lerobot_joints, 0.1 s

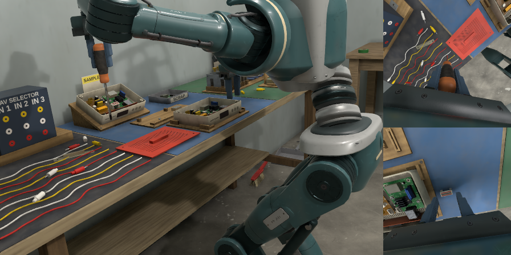R joints 96 52 -106 128 -93 79 -104, 346 -182 47, -1 -1 -100, -1 -100 1, 43. L joints 125 68 -103 103 -72 108 -23, 401 360 254, -2 1 -100, -86 -51 1, 29. Torso joints 290. Base. Camera -381 975 376, 60 -74 -31, -79 -61 -8
{"right_j1.pos": 96.3, "right_j2.pos": 51.8, "right_j3.pos": -106.2, "right_j4.pos": 127.7, "right_j5.pos": -93.3, "right_j6.pos": 79.2, "right_j7.pos": -103.8, "right_grip.pos": 39, "left_j1.pos": 125.0, "left_j2.pos": 68.1, "left_j3.pos": -102.5, "left_j4.pos": 102.6, "left_j5.pos": -72.5, "left_j6.pos": 107.8, "left_j7.pos": -23.5, "left_grip.pos": 26, "t1.pos": 290.1, "forward.pos": 0.0, "left.pos": 0.0, "turn_left.pos": 0.0}

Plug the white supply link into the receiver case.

{"right_j1.pos": 95.4, "right_j2.pos": 51.5, "right_j3.pos": -106.8, "right_j4.pos": 127.5, "right_j5.pos": -94.8, "right_j6.pos": 78.6, "right_j7.pos": -103.4, "right_grip.pos": 39, "left_j1.pos": 125.1, "left_j2.pos": 68.1, "left_j3.pos": -102.5, "left_j4.pos": 102.6, "left_j5.pos": -72.5, "left_j6.pos": 107.9, "left_j7.pos": -23.4, "left_grip.pos": 0, "t1.pos": 290.2, "forward.pos": -0.1, "left.pos": 0.0, "turn_left.pos": 0.0}
